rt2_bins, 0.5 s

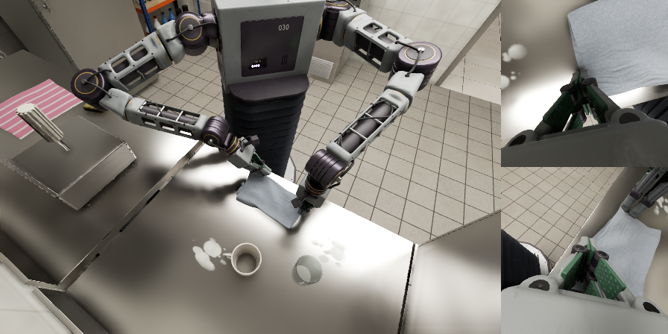R 431 -101 32, 34 62 -70, 88 -47 1, 0. L 591 -2 18, 0 -1 -100, -75 -66 0, 0. Camera 847 -264 705, -55 15 -82, 24 97 2

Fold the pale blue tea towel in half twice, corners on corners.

0 127 128 128 128 128 128 255 128 129 137 128 128 128 255
